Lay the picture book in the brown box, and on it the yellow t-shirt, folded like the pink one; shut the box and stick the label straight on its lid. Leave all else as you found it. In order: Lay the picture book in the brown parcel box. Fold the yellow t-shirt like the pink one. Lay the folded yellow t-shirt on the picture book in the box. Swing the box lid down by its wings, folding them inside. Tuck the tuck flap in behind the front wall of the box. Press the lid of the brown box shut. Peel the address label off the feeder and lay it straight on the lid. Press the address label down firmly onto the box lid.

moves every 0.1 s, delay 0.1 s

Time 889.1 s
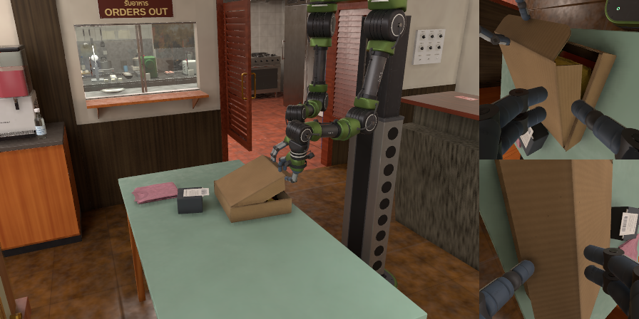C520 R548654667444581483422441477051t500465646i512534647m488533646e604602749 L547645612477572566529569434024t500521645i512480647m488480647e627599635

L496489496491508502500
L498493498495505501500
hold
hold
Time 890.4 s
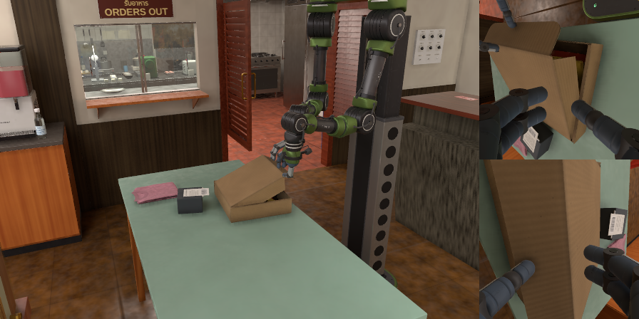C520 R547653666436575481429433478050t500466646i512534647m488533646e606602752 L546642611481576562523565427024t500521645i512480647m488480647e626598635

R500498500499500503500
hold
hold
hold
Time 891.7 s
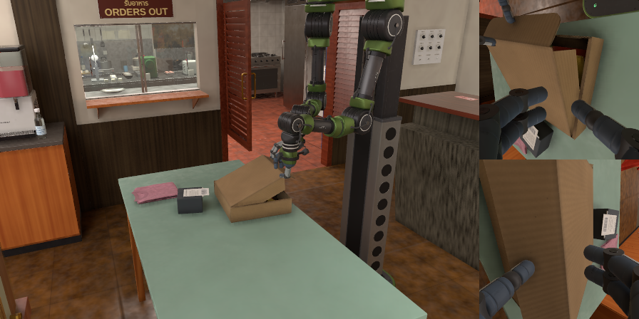C520 R547652666434572480431431479051t500466645i512534647m488533646e603602754 L542642609481576562523565427024t500521645i512480647m488480647e622598634

R514500506 B512500500
R515500506 B513500500
R516500507 B513500500
R516500507 B514500500
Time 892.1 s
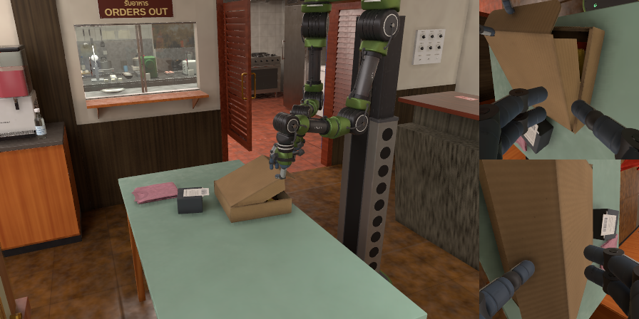C520 R546652666434572480431431479051t500466645i512534647m488533646e599601755 L536642607481576562523565427024t500521645i512480647m488480647e617598632

R517500508 B515500500
R519500508 B516500500
R519500508 B516500500
R519500508 B517500500
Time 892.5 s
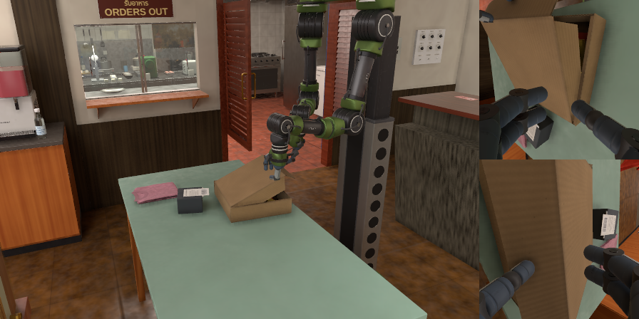C520 R546652666434572480431431479051t500466645i512534647m488533646e593601757 L531642605481576562523565427024t500521645i512480647m488480647e610598629

R520500508 B517500500
R520500509 B517500500
R520500509 B517500499
R520500509 B518500499
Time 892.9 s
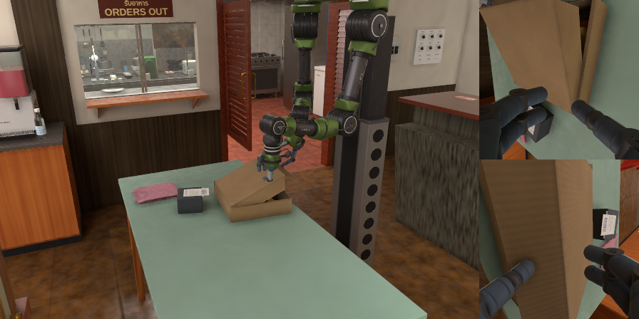C520 R546652666434572480431431479051t500466645i512534647m488533646e586600759 L524642602481576562523565427024t500521645i512480647m488480647e604598626

R520500508 B517500500
R520500508 B517500500
R519500508 B516500500
R519500508 B516500500
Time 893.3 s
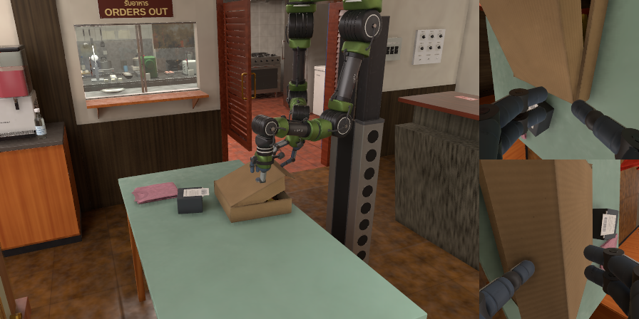C520 R546652666434572480431431479051t500466645i512534647m488533646e578599759 L517642599481576562523565427024t500521645i512480647m488480647e597598624

R518500508 B515500500
R518500507 B514500500
R517500507 B513500500
R516500507 B513500500
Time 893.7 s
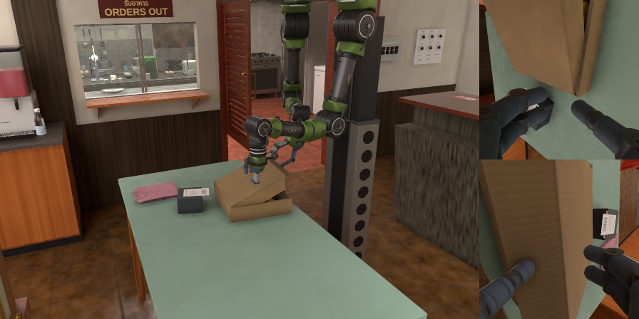C520 R547652666434572480431431479051t500466645i512534647m488533646e570599760 L511642597481576562523565427024t500521645i512480647m488480647e591598621

R514500506 B512500500
R513500505 B511500500
R511500505 B509500500
R510500504 B508500500
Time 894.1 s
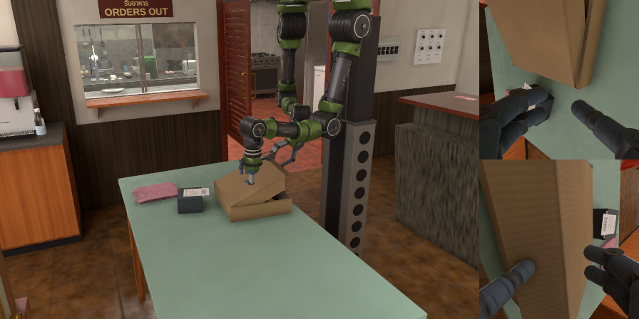C520 R547652666434572480431431479051t500466645i512534647m488533646e564598760 L507642596481576562523565427024t500521645i512480647m488480647e587598620

R509499504 B507500500
R508499503 B506500500
R506500503 B504500500
R504500502
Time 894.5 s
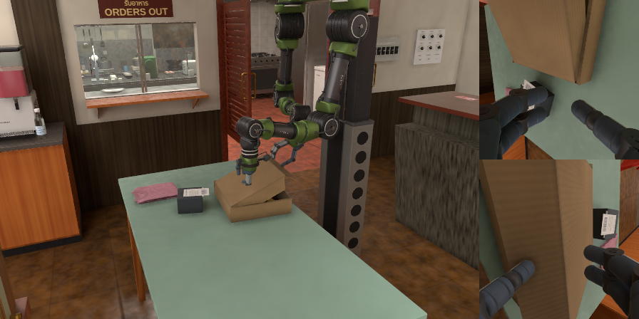C520 R547652666434572480431431479051t500466645i512534647m488533646e561598759 L505642595481576562523565427024t500521645i512480647m488480647e585598619

hold
hold
hold
hold
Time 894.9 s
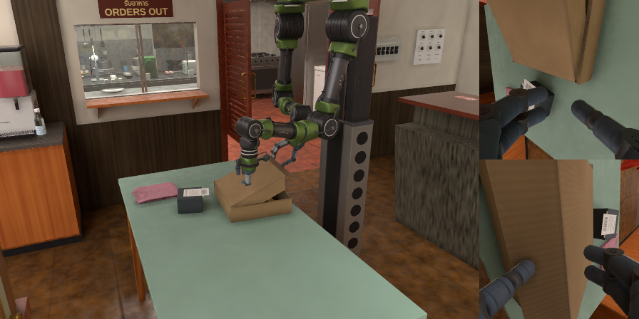C520 R547652667434572480431431479051t500466645i512534647m488533646e561598759 L505642595481576562523565427024t500521645i512480647m488480647e585598619

hold
hold
L501501501
R501499501e500505500 L501504501e500505500
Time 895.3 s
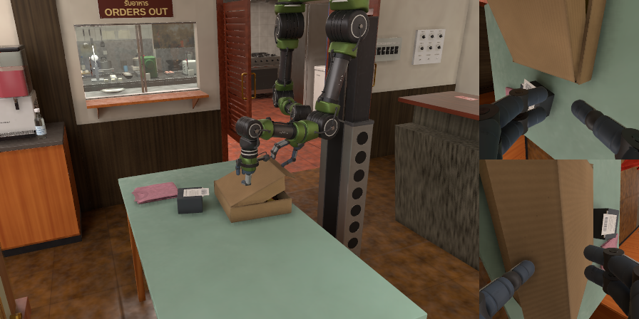C520 R547652667434572480431431479051t500466645i512534647m488533646e561598759 L505642595481576562523565427024t500521645i512480647m488480647e585598619

Re500510500 L501509501e500510500
Re500515500 L501514501e500515500
Rt500501500e500519499 L501517500e500519500
Re500522498 L501520500e500521500
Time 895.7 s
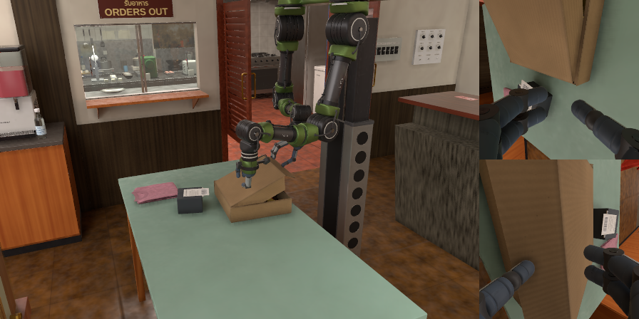C520 R547652667434572480431431479051t500466645i512534647m488533646e561602759 L505647595481576562523564427024t500521645i512480647m488480647e585603619

R500499500e501525497 L501522500e499524500
Re501526497 L501523501e499525500
Re501526496 L501523501e499525500
Re500524496 L501522501e500523500
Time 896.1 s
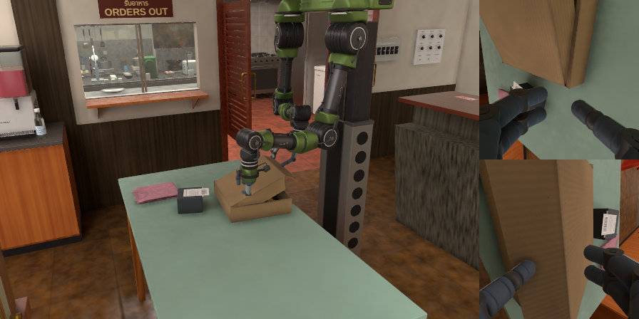C520 R547652667434572480431431479050t500466645i512534647m488533646e561611759 L505655595481576562523565427024t500521645i512480647m488480647e585611619

R501500500t500499500e500522496 L501520501e500521500
Re500518496 L501517500e499517500
Re500514497 L501513500e499513500
R501501501 L500508500e499508500
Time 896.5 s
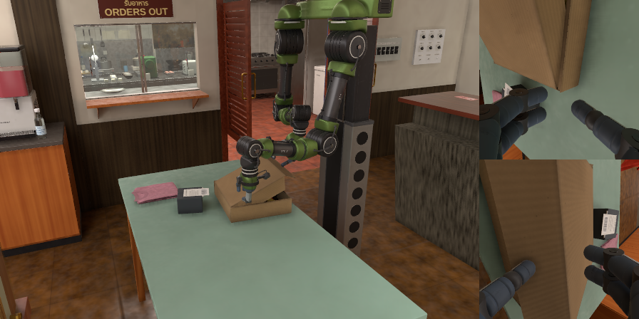C520 R547652666434572480431431479050t500466645i512534647m488533646e561618757 L505661595481576562523565427024t500521645i512480647m488480647e585617619

R501501501
hold
hold
L498500503
L494502506
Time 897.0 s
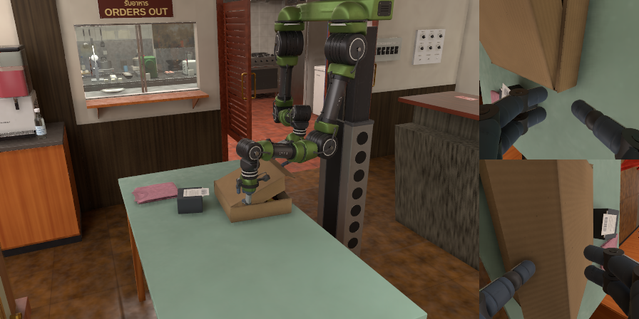C520 R547652667434572480431431479050t500466645i512534647m488533646e561619757 L505662595481576562523565427024t500521645i512480647m488480647e584618619

L489503510
L485504512
L482505514
Rt500498501 L479506515
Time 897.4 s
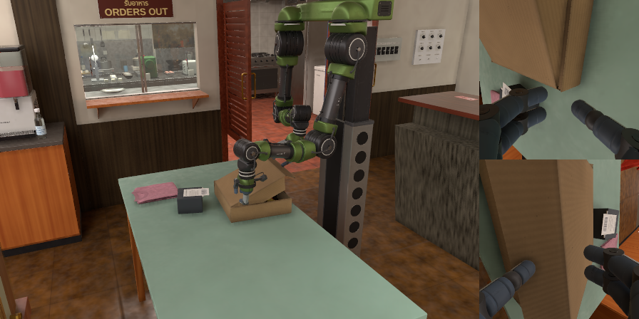C520 R547652667434572480431431479050t500466645i512534647m488533646e561619757 L500664598481576562523564427024t500521645i512480647m488480647e582618619

L479508516
L479508517
L480508517
Rt500499500 L481509518
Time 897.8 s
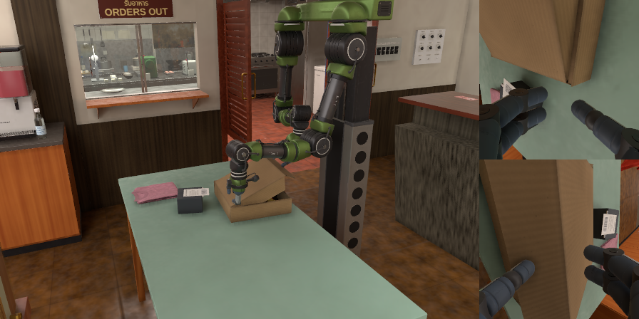C520 R547652667434572480431431479051t500465646i512534647m488533646e561619757 L493667604481576562523564427024t500521645i512480647m488480647e577616619

L481510518
L482510519
L484511519
L486512520
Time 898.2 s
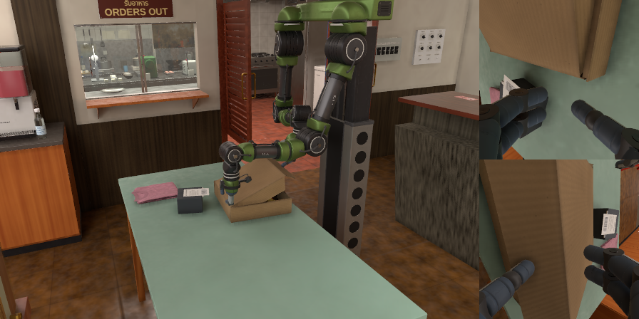C520 R547652667434572480431431479051t500465646i512534647m488533646e561619757 L487670609481576562523564427024t500521645i512480647m488480647e573615619

Rt500500499 L488514521
L490516522
L492517521
L494517521
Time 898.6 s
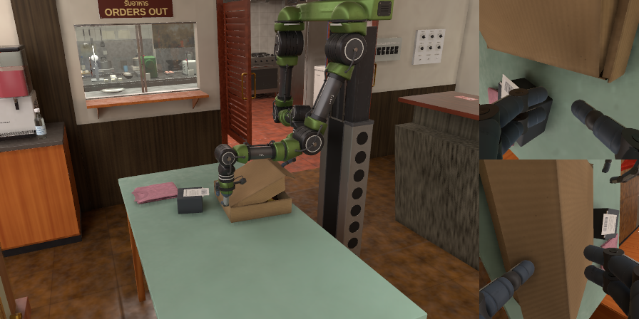C520 R547652667434572480431431479051t500466645i512534647m488533646e561619757 L482676617481576562523564427024t500521645i512480647m488480647e571614621

L494518520
L495519520
L495519519
L496520519
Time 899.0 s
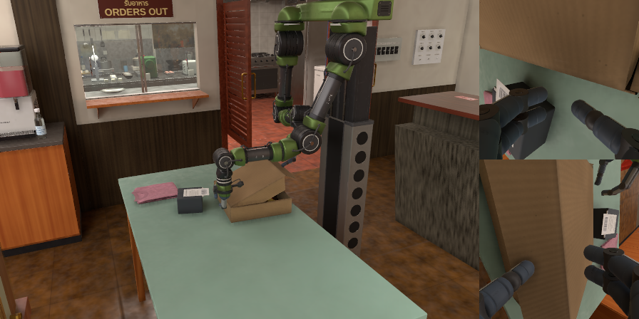C520 R547652667434572480431431479051t500466645i512534647m488533646e561619757 L480681623481576562523564427024t500521645i512480647m488480647e569614623

Rt500500501 L498519517
L500518516
L502514513
L503510510
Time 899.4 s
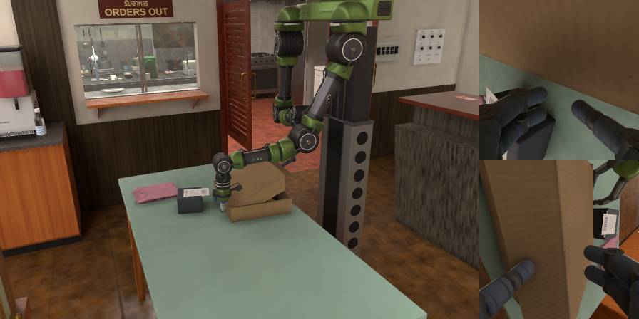C520 R547652667434572480431431479051t500466646i512534647m488533646e561619757 L479688629481576562523564427024t500521645i512480647m488480647e568613624

L503505506
L502502503
hold
hold
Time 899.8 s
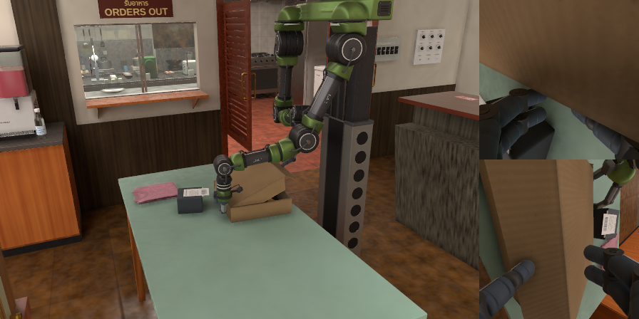C520 R547652667434572480431431479051t500466646i512534647m488533646e561619757 L479690631481576562523564427024t500521645i512480647m488480647e568614625

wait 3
Rt500501499 L501499499
hold
hold
Rt500499500 L501500500
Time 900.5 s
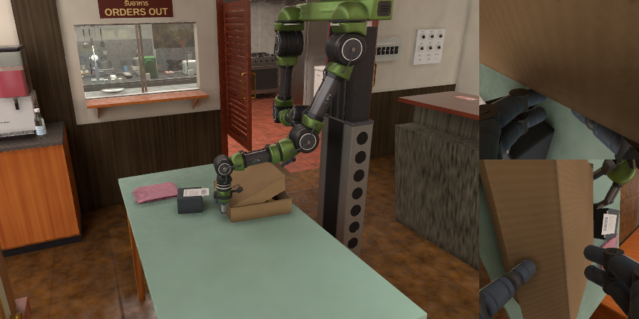C520 R547652667434572480431431479050t500466645i512534647m488533646e561619757 L479690631481576562523564427024t500521645i512480647m488480647e568614625

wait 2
Rt500499501
hold
R500501500
R499503500
R498505500500500499500t500499500
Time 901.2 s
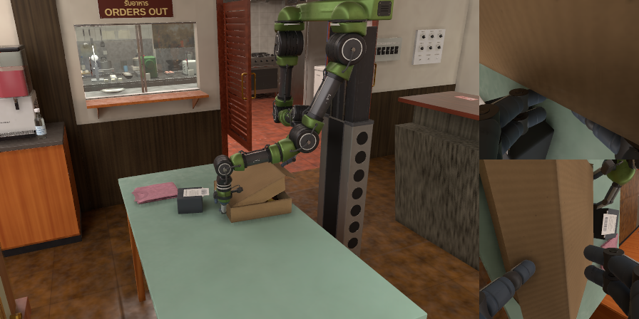C520 R547652667434572480431431479050t500466646i512534647m488533646e561619757 L479690631481576562523564427024t500521645i512480647m488480647e568614625

R498506499
R498507499500500498500
R498507499t500499500
R497507499501500499500
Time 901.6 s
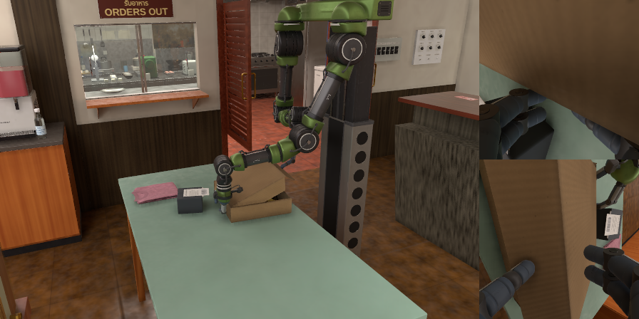C520 R546654666435574480429432479051t500466646i512534647m488533646e562619758 L479690631481576562523564427024t500521645i512480647m488480647e568614625

R497507499501499499500
R496508499
R496508499500500499500
R496508499500500499500
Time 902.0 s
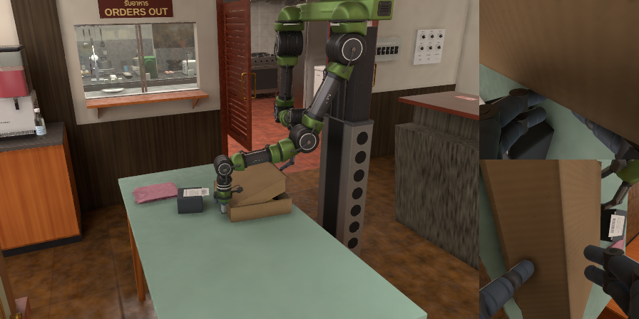C520 R545657666437575481428434478052t500465646i512534647m488533646e563619757 L479690631481576562523564427024t500521645i512480647m488480647e568614625

R497507499500500499500
R497507499500500499500t500501500
R497507499
R496508499500500499500
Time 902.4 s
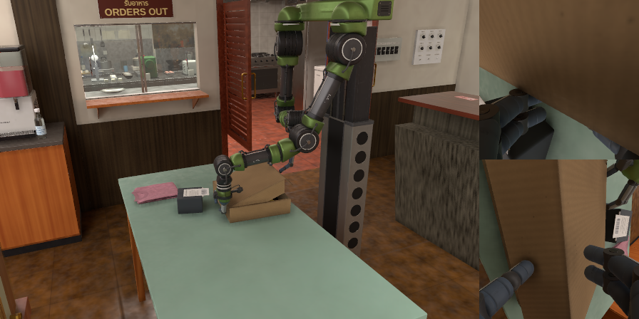C520 R544660666438576481427435478052t500465646i512534647m488533646e563619757 L479690631481576562523564427024t500521645i512480647m488480647e568614625

R496508499
R496508499t500502500
R496508499
R496508499500500501500
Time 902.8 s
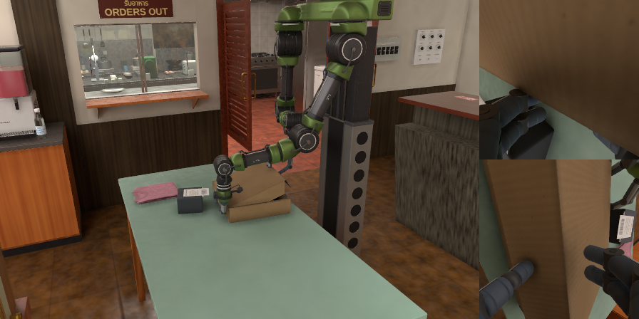C520 R543662665439577481427436478052t500465646i512534647m488533646e564619757 L479690631481576562523564427024t500521645i512480647m488480647e568614625

R497508499
R497508499t500503500 Li500500499
R497508499
R497508499499500502500
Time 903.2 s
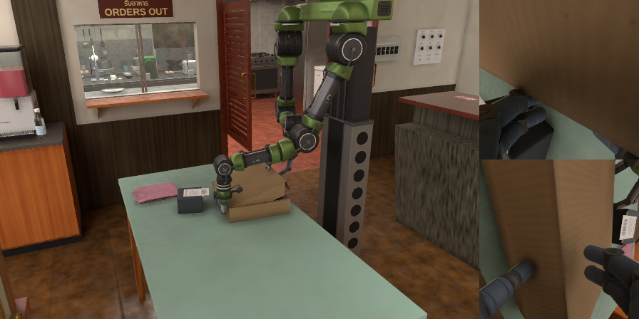C520 R542665665439577481427436477052t500465646i512534647m488533646e564619757 L479690631481576562523564427024t500521645i512480646m488480647e568614625

R497508499
R498508499499500503500t500504500
R498508499499500503500
R499508499499500503500 Li500499501
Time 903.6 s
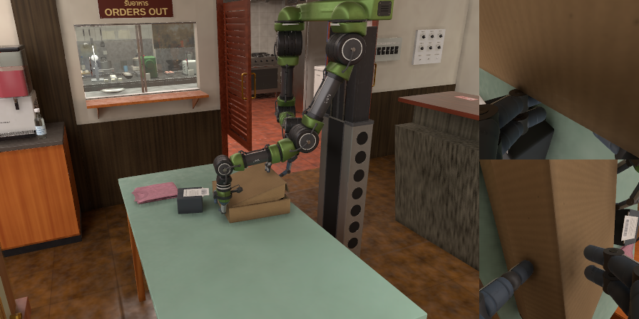C520 R541667665437575480428434478051t500465646i512534647m488533646e564619758 L479690631481576562523564427024t500521645i512480646m488480647e568614625

R499507499499500503500
R499506500t500504500 L502499500500501500500
hold
hold
